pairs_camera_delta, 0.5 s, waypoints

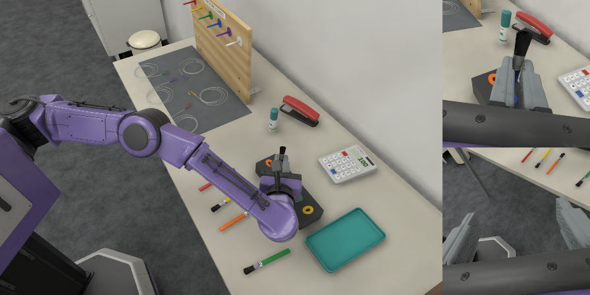R -197 289 417, 22 -35 91, 97 20 -16, 94. L 159 36 779, 19 -57 80, 98 11 -16, 12. Camera 752, -5 -64 -77

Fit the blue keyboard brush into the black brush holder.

R: position x=+0 y=+0 z=+0 | L: position x=+1 y=+20 z=+23 rotation rx=+0.0 ry=+0.0 rz=+0.0 grip=-5
